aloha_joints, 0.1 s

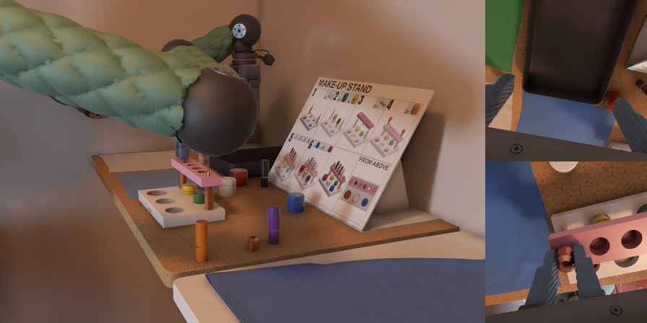R joints 69 33 -79 119 -107 97 -97, 622 -18 108, 0 0 -100, 0 -100 0, 19. L joints 58 28 -44 91 58 -116 44, 859 175 174, 0 0 -100, 0 -100 0, 110. Torso joints 682. Base. Camera 282 -1177 354, 38 90 -22, 92 -39 0
[1.004, 0.484, -0.774, 1.591, 1.018, -2.019, 0.771, 1.00, 1.205, 0.578, -1.383, 2.073, -1.860, 1.696, -1.696, 0.17, 0.682, 0.000, 0.000, 0.000]

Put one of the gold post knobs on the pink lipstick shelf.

[1.004, 0.484, -0.774, 1.591, 1.017, -2.019, 0.770, 1.00, 1.204, 0.578, -1.384, 2.072, -1.861, 1.695, -1.697, 0.00, 0.682, 0.000, 0.000, 0.000]
